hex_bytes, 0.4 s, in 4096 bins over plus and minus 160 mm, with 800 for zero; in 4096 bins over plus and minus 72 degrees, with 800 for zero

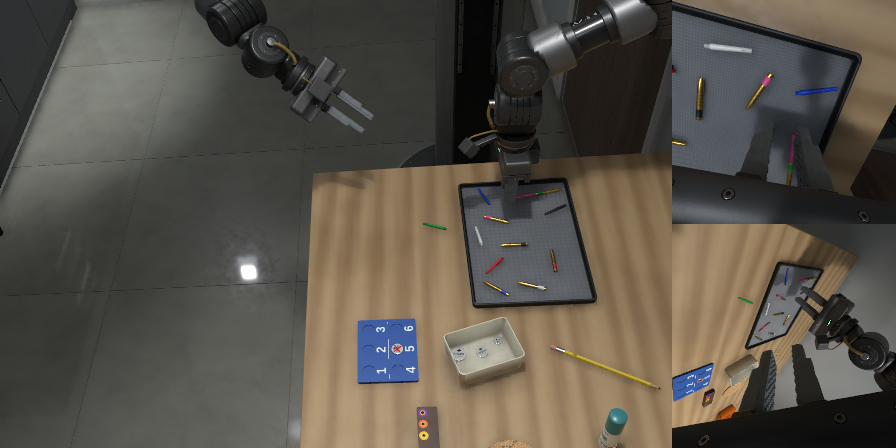R -45 903 1019, 76 57 -30, 62 -52 58, 18. L 217 1054 968, 0 100 0, 0 0 100, 22. Camera 1106, -8 75 65, 99 10 0

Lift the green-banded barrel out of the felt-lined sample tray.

7FE7FE7FF7F97FEACAD6A4CD8F18068057FE731CBF
